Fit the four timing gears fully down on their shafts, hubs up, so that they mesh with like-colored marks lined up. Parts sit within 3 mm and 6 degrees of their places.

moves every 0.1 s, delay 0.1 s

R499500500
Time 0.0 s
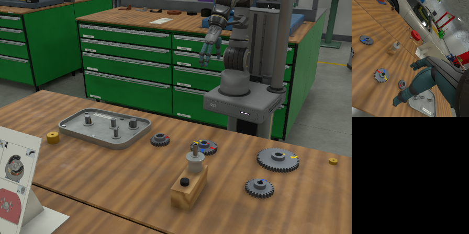C527 R533594555500600500444500417081t513490603i518589604m503590605e573553651

B505501500
B518502500
B535505500
B547506500
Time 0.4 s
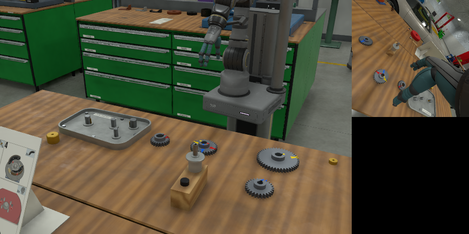C527 R531593550500600500444499417081t513490603i518589604m503590605e570553645

B550507500
B543505500
B527504500
hold
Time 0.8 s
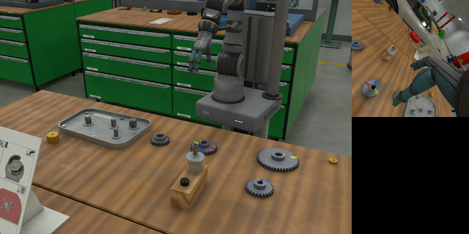C527 R522594533500600500444500417081t513490603i518589604m503590605e562553630

hold
hold
hold
hold
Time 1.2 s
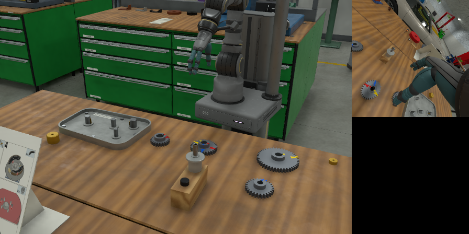C527 R523594534500600500444500417081t513490603i518589604m503590605e563553630

hold
hold
R503503499500502500500t500505501i500495501m500495500
R507507497500505500500t500510501i500490501m500489500
R517514493500511500500t500511501i500488501m500488500
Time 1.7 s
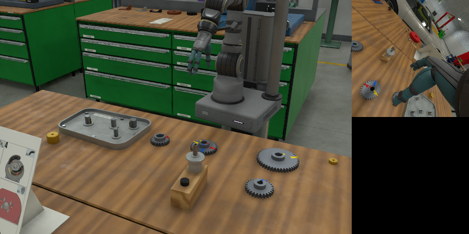C527 R523594534500600500444500417081t513490604i518588605m503589605e563553630

R526521490500516500500t500512500i500489500m500488500
R536530486500523500500t500507501i500496501m500498500
R543537483500527500500t500501500i500499500m500499500
R548541481500530500500t500503500i500500499m500499500
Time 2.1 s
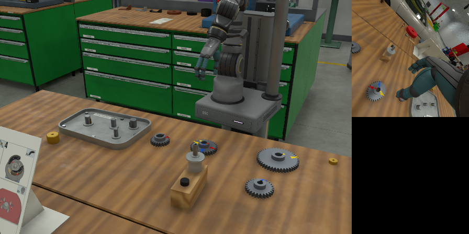C527 R531600531500600500431500428059t513504605i518575606m503576605e563553628

R551542480499531500500t500514499i500492499m500494499
R551542480499532500500t500500499i500501500m500498500
R551542480499532500500t500503500i500497500m500498500
R551542479499533499500t500494500i500502500
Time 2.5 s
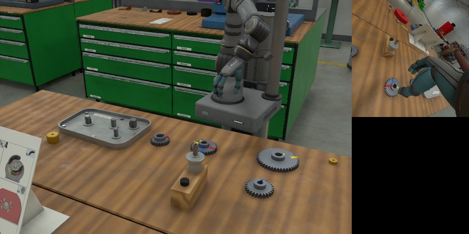C527 R550616524499600501408500460050t513510604i518573606m503573605e558554609

R551542480499532499500
R552543480499532499500
R551543481500532500500
R550544481500532500500
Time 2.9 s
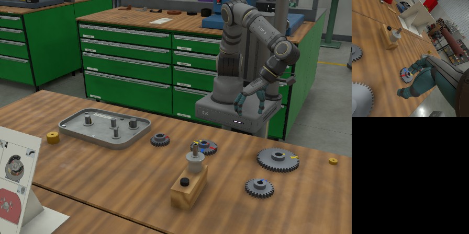C527 R565628518500600500400500491054t513506605i518573605m503573605e557561591

R548544482500531500500
R542544485500526500500
R534541488499521500500
R521535492499514500500
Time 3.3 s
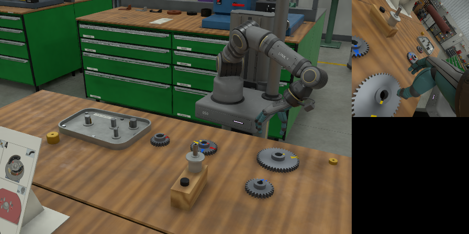C527 R582642511500600500404500527055t513506605i518573605m503573605e567579572

R511526495499508500500
R504515498
hold
R499501500500500499500
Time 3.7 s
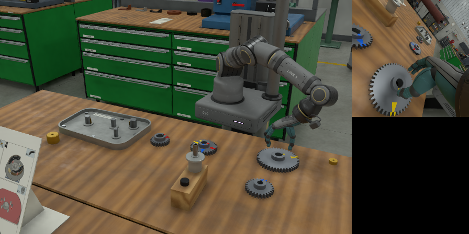C527 R587653509499600500408499539055t513506605i518573605m503573605e572589566

hold
hold
hold
hold
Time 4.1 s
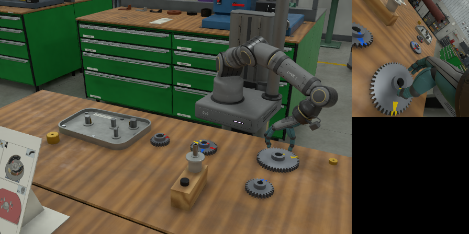C527 R587653509500600500408500539055t513506605i518573605m503573605e572589566

hold
R499499501
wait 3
R499504500t500502500i500498500m500499500
R499510501t500509500i500494500m500497500
R499516501t500503500i500498500m500499500
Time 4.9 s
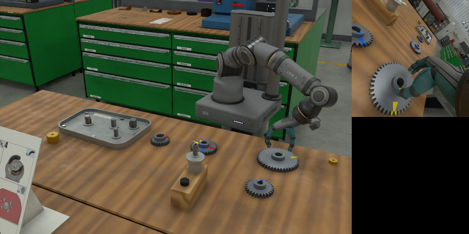C527 R587654509500600500408500539054t513506605i518572605m503573605e572589566

R500518501t500510500i500494500m500496500
R499517500t500501500i500499500m500499500
R499515500t500509499i500494500m500497500
R499510500t500496500i500501500m500499500
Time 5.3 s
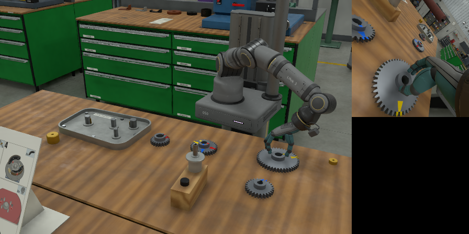C527 R588659509500600500408500539043t513513605i518567605m504570605e572591565

hold
Rt500495500i500503500
Rt500502500i500497500m500497500
Rt500505500i500495500m500495500
Rm500495500
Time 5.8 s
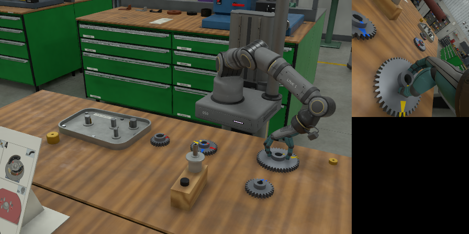C527 R588661509500600500408500539044t513511605i518567605m504568605e573592565

Rt500505500i500499500m500495500
Rt500499500m500495500
Rt501510498i500493499m500497499
Rt502521495i500485497m500494498
Rt502527493i499482496m500492497
Rt502525493
Rt502526493i499481496m500490498
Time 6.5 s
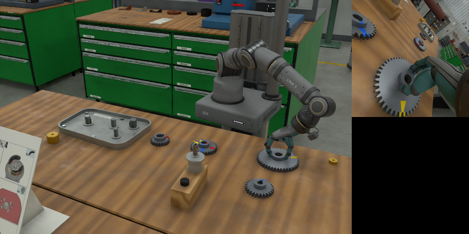C527 R587661509500600500408500539036t512515604i518564605m503563605e573592565

Rt502527492
Ri499481495m501490497
Rt503528492i499481495
Rt503529491i499480495
Rm500490497
Rt503530490
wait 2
R499497501
R499496501
hold
R499495501
hold
R499494501
R499494500
R499493500
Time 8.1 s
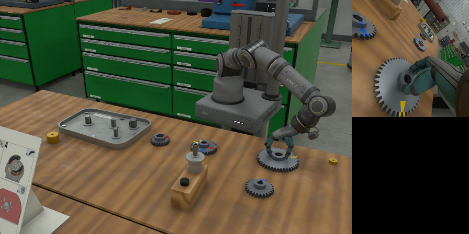C527 R588661509500600500408500539035t513515604i518564606m503563605e573592565

R499493500
R499492501
hold
R499492501
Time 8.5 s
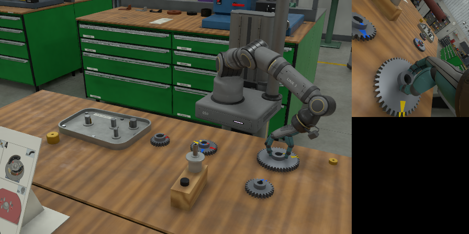C527 R587660509500600500408500539035t513516604i518564606m503563605e572591565

R499492501
R499490501
R499483501
R499477501
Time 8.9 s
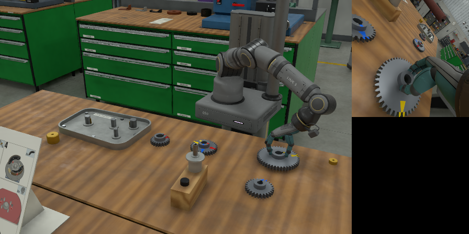C527 R587659509500600500408500539035t513516604i518564606m503563605e572591565

R499471501
R498469502
R495468503
R488470505
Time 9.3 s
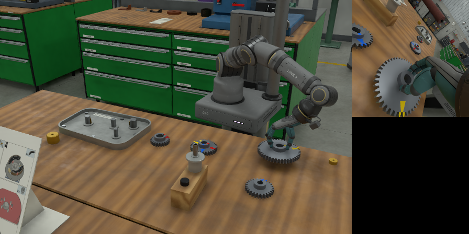C527 R587650509500600500408500539035t513516604i518564606m503563605e572587567

R479473509500501500500e483480508
R468478513500502500500
R458482517500503500500
R451487519
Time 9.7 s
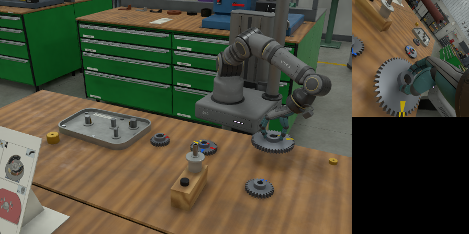C527 R578644512500600500408500540035t513516604i518564606m503563605e565579571

R447491521500503500500
R445494521
R444495521500503500500
R444495521500503500500
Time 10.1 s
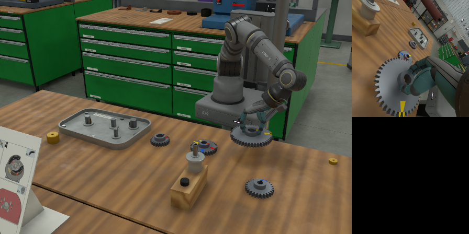C527 R563643518500600500409500543035t513516604i518564606m503563605e558572577

R445495522500503500500
R445495522500503501500
R444495522500503501500t502529491i499479494m501489497
R444495521500503501500
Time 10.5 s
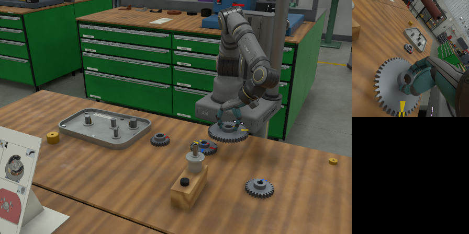C527 R542643526500600500411500546035t513515604i518564606m503563605e551564587

R444495521500503500500
R445495521500503500500
R445495521500503500500e487494516
R445495521500503500500
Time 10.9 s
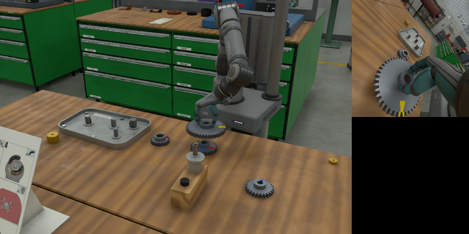C527 R524642533500600500413500549036t513515604i517564605m503563605e548561593

R444495522500503500500
R444495522500503500500
R445495522500503501500
R445496521500503501500
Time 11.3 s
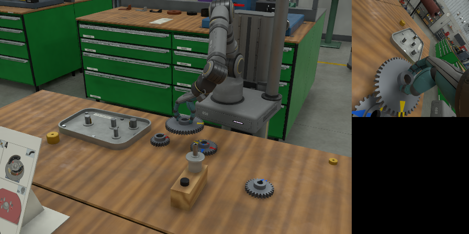C527 R508642539500600500414500552036t513515604i517564605m503563605e545560597

R445495521500503501500
R445495521500503500500
R445495521500503500500
R445496521
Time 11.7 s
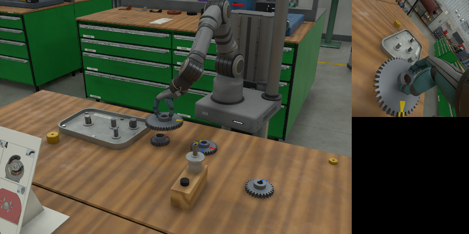C527 R489642546500600500416500555036t513515604i517564605m503563605e541561598

R445496521500503501500
R445495521
R446495521500503501500
R446495521500503500500
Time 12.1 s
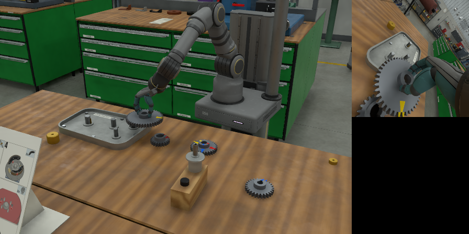C527 R471642552500600500418500557036t513515604i517564605m503563605e535562599

R446495521500503500500e475513500
R445495521500503500500e473514501
R445495521500503501500
R446495521
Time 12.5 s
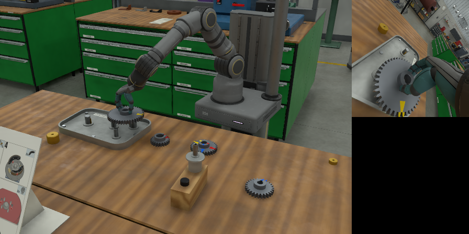C527 R450642560500600501420500561036t513515604i517564605m503563606e525568598

R446496521499503501500t501529491m501489496
R446496521
R446496521500503501500
R449496520500502501500
